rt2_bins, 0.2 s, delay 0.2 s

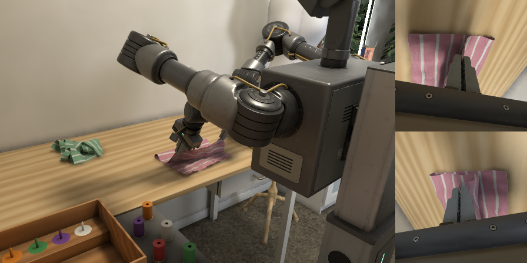R 512 -113 856, 49 -2 -87, -87 -1 -49, 2. L 510 115 857, 49 -3 -87, 87 1 49, 3. Base. Camera -348 790 1392, 69 -61 -39, -65 -76 4

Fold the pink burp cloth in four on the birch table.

0 121 128 117 128 128 128 255 121 128 117 128 128 128 243 128 128 128
